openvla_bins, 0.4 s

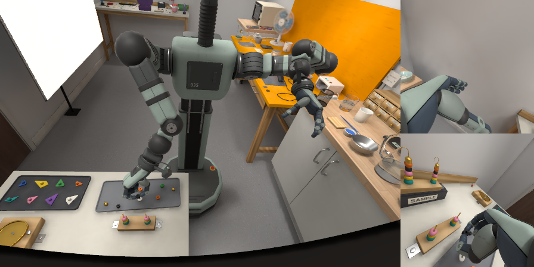R -204 211 612, 3 89 46, -93 19 -31, 3, tips 15 27 90, 15 49 92, 6 37 56, -8 35 50. L 297 -29 557, -61 78 -15, -77 -53 36, 81, tips 13 10 103, 18 -89 104, 3 -89 105, -11 -90 102. Base. Camera 682, 9 -73 -68

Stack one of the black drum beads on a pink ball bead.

104 148 105 128 111 112 0 129 130 127 129 126 127 128 128 126 128 129 126 128 128 128 128 128 128 255 128 128 128 128 128 128 128 128 128 128 128 128 128 128 128
